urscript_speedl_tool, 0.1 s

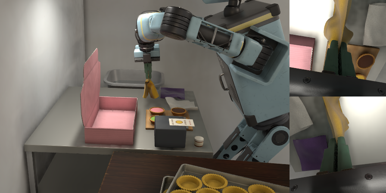R 32 429 1525, 9 99 -13, -100 9 3, 3. L 30 427 1423, 10 99 5, 99 -10 -4, 2. Base. Camera 580, 1 35 94, 100 -3 0

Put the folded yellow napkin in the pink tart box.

speedl(in_tool([0.133, -0.028, 0.009, -0.07, -0.05, 0.06]), a=5) # right
rq_move(250) # right
speedl(in_tool([-0.133, 0.026, -0.016, 0.02, 0.06, -0.05]), a=5) # left
rq_move(254) # left
set_base([0.000, 0.000, 0.00])
